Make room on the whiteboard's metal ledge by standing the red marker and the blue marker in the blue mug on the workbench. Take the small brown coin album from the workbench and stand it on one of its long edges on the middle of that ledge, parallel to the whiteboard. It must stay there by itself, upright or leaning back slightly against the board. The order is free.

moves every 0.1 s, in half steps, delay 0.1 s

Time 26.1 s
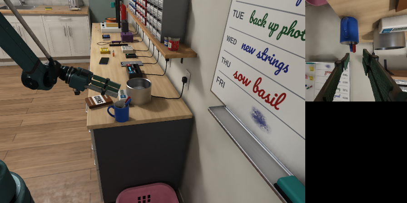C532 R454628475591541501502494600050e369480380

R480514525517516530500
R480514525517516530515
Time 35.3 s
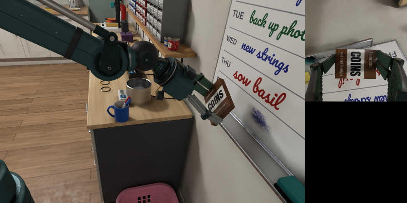C532 R559591390582555514495482598139e359477350

R540506399490492478500
R541506400490492480500
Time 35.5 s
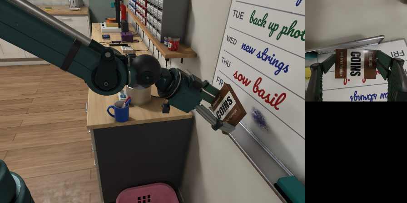C532 R564592379586548517488486598139e363477351

R542508406490492480500
R557512426490492480500
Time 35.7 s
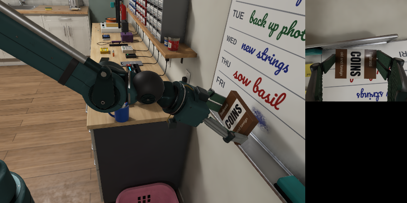C532 R568592369589542520483490598139e369477351

R572518449491490479500
R572518475492492484500
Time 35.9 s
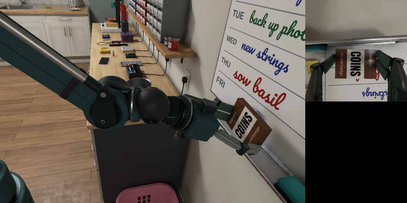C532 R575594362591535522478495597139e381478350

R556514495494496490500
R531506504497498495500
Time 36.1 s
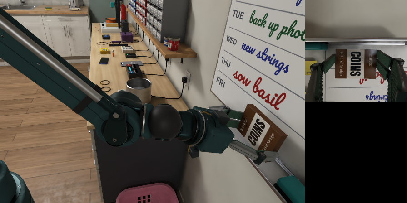C532 R582596360592530525474499597139e390479349

hold
R497498499500500500500
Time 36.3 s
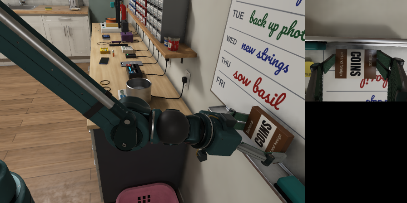C532 R585597360592529525474500597139e392480349

hold
R501500502
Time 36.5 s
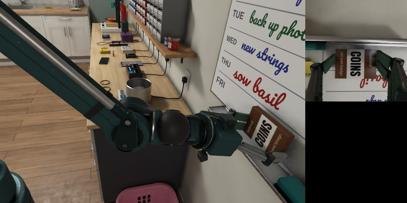C532 R585597360592529525474500597139e391480349

R509512503
R518526505
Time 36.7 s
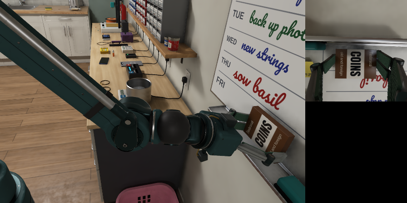C532 R585597360592529525474500597139e393480349

R518530505
R508526502
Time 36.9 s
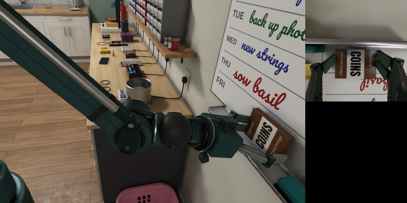C532 R588601361593529525474500597139e398481349

R503514501
hold
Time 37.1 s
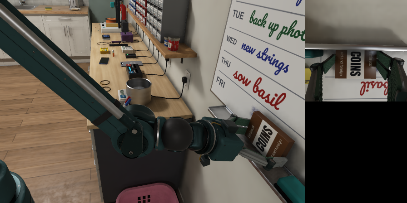C532 R588603361593529525474500597139e400482349

hold
hold
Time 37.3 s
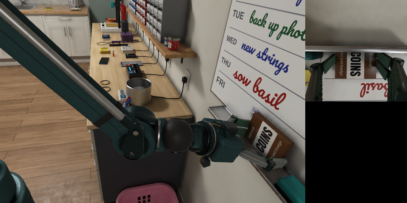C532 R588603361592529525474500597139e400481349

R500500500500500500518
hold
hold
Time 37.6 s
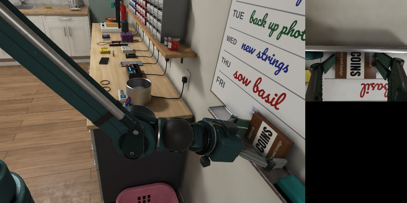C532 R588604361592530525474500597139e400482349

hold
hold
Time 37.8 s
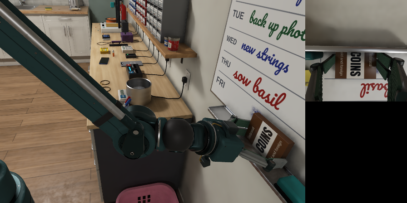C532 R588603361592530525474500597151e400481349

hold
R497500499
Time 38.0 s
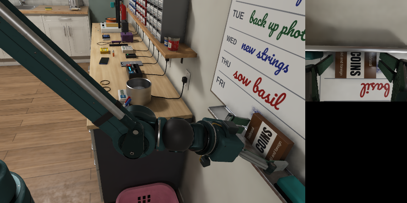C532 R588603361592530525474500597157e400481349

R480492494
R455482489
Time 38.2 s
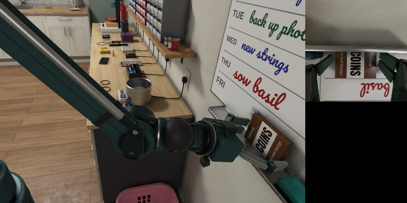C532 R587603360592530525474500597157e398481349

R429476482
R414476477500500500505
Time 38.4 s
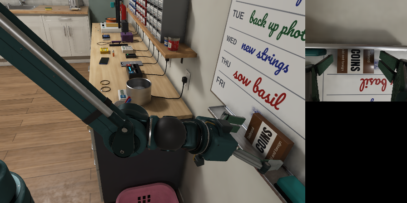C532 R579600359592530525474500597157e389479349

R406480475
R407488477502500499506
